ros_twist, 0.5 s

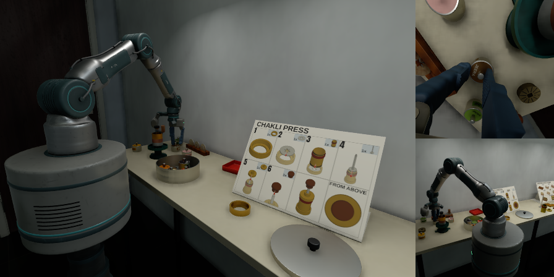R 528 -383 52, -1 1 -100, 34 94 0, 29. Base. Camera -799 -280 420, 94 -22 -25, -23 -97 1

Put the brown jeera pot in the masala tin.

twist: {linear: {x: -0.001, y: -0.004, z: -0.008}, angular: {x: 0.00, y: 0.00, z: 0.00}}
gripper: {position: 0.008}
cmd_vel: {linear: {x: 0.000, y: 0.000}, angular: {z: 0.000}}
